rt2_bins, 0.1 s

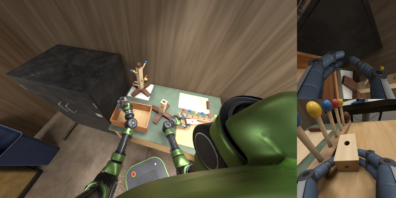R 321 -491 38, -29 -88 -37, -94 33 -6, 39, tips 0 -26 144, 12 30 146, -12 30 146. L 636 16 219, 92 31 -23, 37 -59 72, 10, tips 0 14 145, 12 -13 147, -12 -13 147. Camera 101 -28 882, 56 -21 -80, -36 -93 0

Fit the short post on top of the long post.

0 129 129 130 128 128 128 206 128 128 128 128 128 128 128 128 128 128 128 128 128 128 128 235 128 128 128 128 128 128 128 128 128
